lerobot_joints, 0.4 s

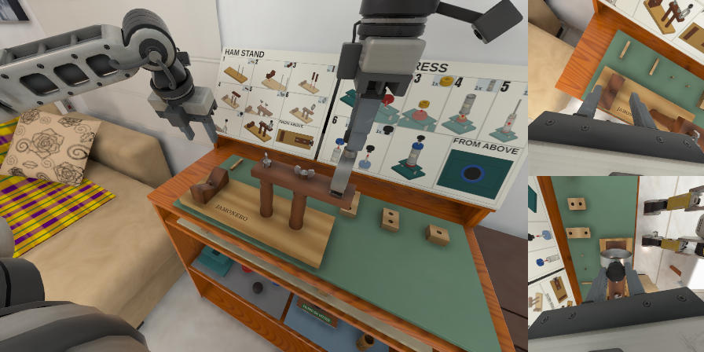R joints 145 -4 -128 75 -25 80 132, 416 32 290, 0 0 -100, -99 -16 0, 30. L joints 120 76 -101 118 -96 89 54, 432 356 210, 39 11 -91, 24 -97 -1, 50. Torso joints 340. Base. Camera 117 38 425, 70 34 -62, 44 -90 0
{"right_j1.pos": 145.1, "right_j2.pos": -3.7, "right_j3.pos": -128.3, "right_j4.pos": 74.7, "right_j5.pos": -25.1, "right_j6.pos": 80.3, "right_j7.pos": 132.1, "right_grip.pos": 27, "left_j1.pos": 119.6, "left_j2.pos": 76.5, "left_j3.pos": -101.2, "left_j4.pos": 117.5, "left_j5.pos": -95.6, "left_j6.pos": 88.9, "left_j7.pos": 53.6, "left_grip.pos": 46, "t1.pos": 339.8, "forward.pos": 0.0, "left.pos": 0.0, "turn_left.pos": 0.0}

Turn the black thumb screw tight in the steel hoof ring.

{"right_j1.pos": 145.4, "right_j2.pos": -4.0, "right_j3.pos": -128.8, "right_j4.pos": 74.6, "right_j5.pos": -24.6, "right_j6.pos": 80.2, "right_j7.pos": 134.3, "right_grip.pos": 23, "left_j1.pos": 119.6, "left_j2.pos": 76.5, "left_j3.pos": -101.2, "left_j4.pos": 117.5, "left_j5.pos": -95.6, "left_j6.pos": 88.9, "left_j7.pos": 53.6, "left_grip.pos": 46, "t1.pos": 339.8, "forward.pos": 0.1, "left.pos": 0.0, "turn_left.pos": 0.0}
